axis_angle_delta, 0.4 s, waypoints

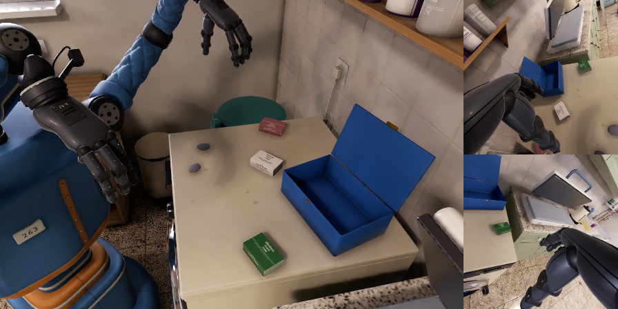R 429 46 1143, 0 0 -100, 100 0 0, 96, tips 17 -13 122, 29 106 124, 6 107 125, -18 107 121. L 377 475 1188, 0 1 -100, -100 4 0, 91, tips 17 8 123, 28 -99 125, 6 -101 125, -17 -100 121. Camera 841 -169 1516, -43 64 -64, 83 56 0

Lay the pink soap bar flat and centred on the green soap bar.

right position: 0.0 0.1 0.0
left position: 1.5 5.8 -6.3; rotation: 0.18 -0.06 -0.98 18.8; gripper: 7.5; thumb: 0.0 -0.9 0.1; index: 0.0 0.8 0.0; middle: 0.0 0.9 0.0; ring: 0.0 0.9 0.0
